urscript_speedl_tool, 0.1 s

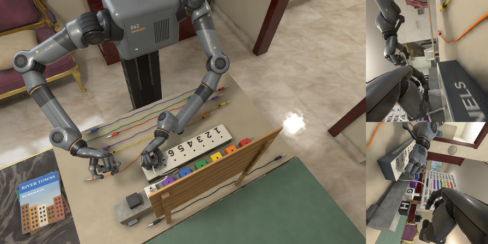R -250 864 279, 34 43 -84, 93 -25 25, 13, tips 17 26 107, 26 67 109, 6 44 75, -13 40 67. L -92 971 348, 25 42 -87, 87 31 40, 0, tips 16 -36 106, 24 -53 109, 6 -45 64, -13 -42 57. Base. Camera 1896, 3 86 52, 100 -3 0

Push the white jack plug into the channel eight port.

speedl(in_tool([0.044, -0.041, -0.031, -0.15, 0.12, -0.35]), a=5) # right
rq_move(220) # right
set_thumb([0.000, 0.000, 0.000]) # right
set_index([0.000, 0.000, 0.000]) # right
set_middle([0.000, 0.000, 0.000]) # right
set_ring([0.000, 0.000, 0.000]) # right
speedl(in_tool([-0.018, -0.006, -0.010, 0.00, 0.00, 0.00]), a=5) # left
rq_move(255) # left
set_thumb([0.000, 0.000, 0.000]) # left
set_index([0.000, 0.000, 0.000]) # left
set_middle([0.000, 0.000, 0.000]) # left
set_ring([-0.001, -0.009, 0.001]) # left
set_base([0.000, 0.000, 0.00])
